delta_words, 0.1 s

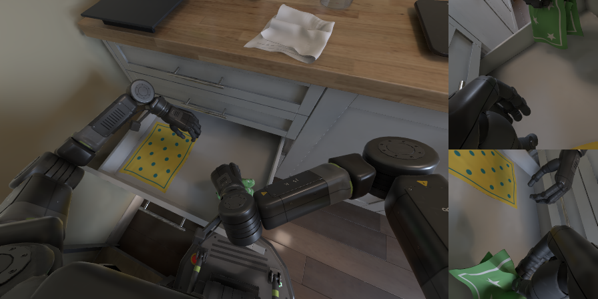R -19 516 149, 23 95 20, -56 -4 83, 1, tips 13 34 125, 18 50 125, 4 51 126, -12 48 122, -28 49 109. L -178 541 343, 0 100 -1, -97 0 23, 26, tips 15 -26 124, 21 -67 126, 4 -67 125, -13 -68 122, -27 -70 109. Base. Head 14 46. Camera 1154, -6 88 46, 100 7 0

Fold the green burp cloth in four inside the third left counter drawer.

R right 4 down 1 near 10 tipaway 2 ccw 6 tipright 3 close 1t505526490i502486494m500493496r500500500l500500500 L right 0 close 1t500500500i500499500m500500500r500500500l500500500 B500500500
